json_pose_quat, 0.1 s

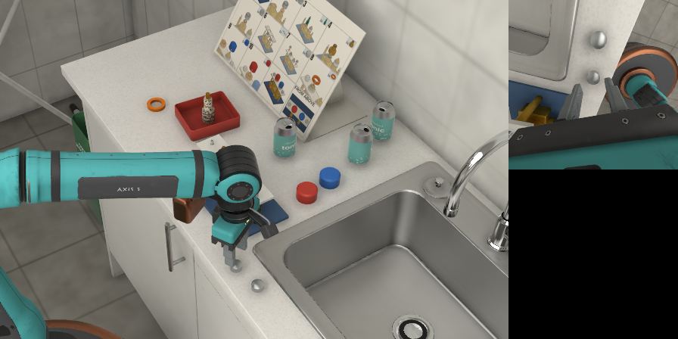R 477 5 54, 0 1 -100, -61 -79 0, 38. Camera 318 -1035 1335, 13 70 -71, 99 -17 2
{"arm": {"position": [0.477, 0.005, 0.054], "rotation": [0.003, -0.946, 0.324, 0.001], "gripper": 0.038}}

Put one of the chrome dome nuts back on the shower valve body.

{"arm": {"position": [0.477, 0.004, 0.047], "rotation": [0.000, -0.947, 0.322, 0.000]}}
